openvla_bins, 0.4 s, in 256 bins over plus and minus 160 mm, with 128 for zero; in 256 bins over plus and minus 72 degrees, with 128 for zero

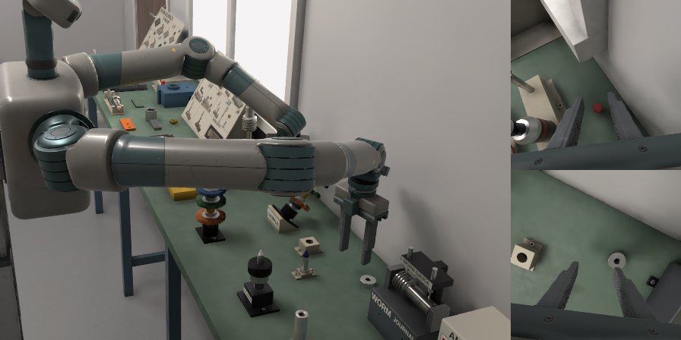R 240 199 1497, -3 89 44, 63 37 -69, 61. L 93 -11 1983, -2 46 89, 100 5 0, 42. Base. Camera 1730, 5 -90 -43

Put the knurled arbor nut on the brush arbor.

146 150 121 126 124 128 121 128 128 128 128 128 128 84 128 128 128
